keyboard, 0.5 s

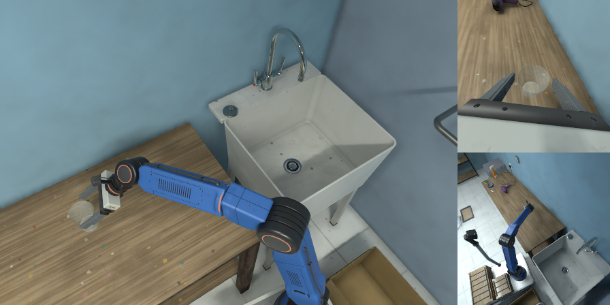R -476 1160 547, -72 67 -18, -25 -1 97, 102. Camera 1511, 2 82 57, 100 -2 0

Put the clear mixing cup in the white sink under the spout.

> a25 f25 s8 x6
